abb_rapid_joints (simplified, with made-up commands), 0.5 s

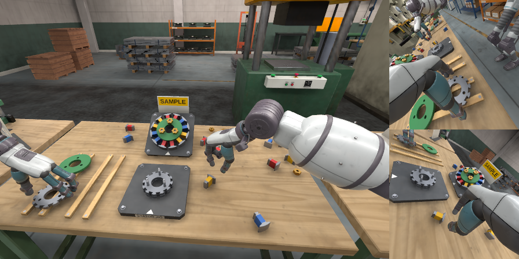R joints 96 43 -66 110 68 -67 13, 718 -44 74, 0 0 -100, 64 77 0, 14, tips 21 34 153, 23 82 155, 8 55 93. L joints 102 82 -80 95 124 -74 -82, 597 507 37, 0 0 -100, -6 100 0, 116, tips 21 10 153, 29 -126 155, 6 -126 154. Torso joints 397. Base. Head 4 32. Camera 238 6 519, 85 6 -53, 7 -100 0
T_ROB_R: MoveAbsJ [96.1,42.7,-65.6,110.2,67.9,-66.6,13.0], v10, fine, tool0;
T_ROB_R: g_MoveTo 13.5;
T_ROB_R: Set_thumb [21.3,34.1,153.4];
T_ROB_R: Set_index [23.1,81.6,154.9];
T_ROB_R: Set_middle [8.4,54.5,93.0];
T_ROB_L: MoveAbsJ [102.1,82.4,-80.2,94.5,124.1,-73.9,-82.4], v10, fine, tool0;
T_ROB_L: g_MoveTo 115.8;
T_ROB_L: Set_thumb [21.2,10.1,152.7];
T_ROB_L: Set_index [29.3,-125.9,154.8];
T_ROB_L: Set_middle [5.5,-126.2,154.4];
Set_torso [396.6];
Set_base [0.0,0.0,0.0];
Set_head [3.9,31.9];

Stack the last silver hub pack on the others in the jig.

T_ROB_R: g_MoveTo 13.2;
T_ROB_R: Set_thumb [21.2,34.3,153.1];
T_ROB_R: Set_index [22.6,81.5,155.0];
T_ROB_R: Set_middle [8.3,54.4,93.3];
T_ROB_L: MoveAbsJ [101.1,81.9,-80.5,93.8,124.1,-73.5,-83.0], v30, fine, tool0;
T_ROB_L: g_MoveTo 114.8;
T_ROB_L: Set_thumb [21.1,8.1,153.2];
T_ROB_L: Set_index [29.2,-125.5,154.8];
T_ROB_L: Set_middle [5.5,-125.3,154.4];
Set_base [0.0,0.1,0.0];
